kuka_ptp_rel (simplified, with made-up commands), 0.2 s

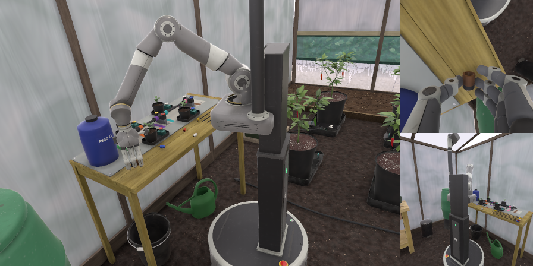R joints -26 44 12 102 -25 42 -97, 514 320 60, 1 0 -100, -67 74 -1, 22, tips 0 -18 177, 30 32 178, 0 27 177, -30 32 178. Torso joints 859. Base. Camera -314 1226 794, 39 -79 -47, -91 -39 -11

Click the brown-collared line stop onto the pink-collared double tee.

PTP_REL {A1 2.87, A2 -4.95, A3 -1.18, A4 5.07, A5 1.70, A6 -1.38, A7 2.98}
GRIP(7.3)
